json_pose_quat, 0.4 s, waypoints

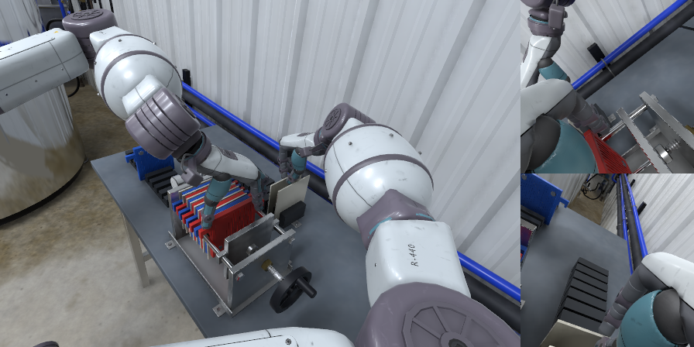R 830 -52 138, 1 9 -100, 21 97 9, 0, tips 22 47 153, 25 70 155, 9 54 93. L 605 -100 175, 2 0 -100, -99 14 -2, 109, tips 21 7 153, 30 -116 157, 6 -129 154. Base. Camera 323 -443 605, 57 57 -59, 74 -66 9
{"right": {"position": [0.830, -0.052, 0.138], "rotation": [0.002, 0.106, 0.993, 0.044], "gripper": 0.000, "thumb": [0.022, 0.047, 0.153], "index": [0.025, 0.070, 0.155], "middle": [0.009, 0.054, 0.093]}, "left": {"position": [0.605, -0.100, 0.175], "rotation": [0.005, -0.656, 0.755, -0.008], "gripper": 0.109, "thumb": [0.021, 0.007, 0.153], "index": [0.030, -0.116, 0.157], "middle": [0.006, -0.129, 0.154]}, "base": [0.000, 0.000, 0.000]}

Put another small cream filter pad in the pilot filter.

{"right": {"thumb": [0.022, 0.054, 0.151], "index": [0.025, 0.063, 0.153], "middle": [0.009, 0.054, 0.091]}, "left": {"position": [0.605, -0.094, 0.165], "gripper": 0.093, "thumb": [0.020, 0.000, 0.154], "index": [0.030, -0.118, 0.156], "middle": [0.007, -0.122, 0.155]}}
